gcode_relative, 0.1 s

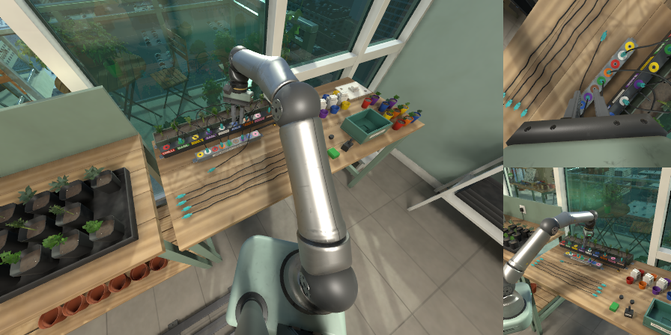R 557 339 180, -28 4 -96, 13 99 1, 23. Base. Head 11 56. Camera 2 164 667, 55 11 -83, 20 -98 0

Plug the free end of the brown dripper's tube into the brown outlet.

G91 G1 X-25.0 Y14.3 Z-4.9 A0.9 B4.8 C-4.1 S23.2
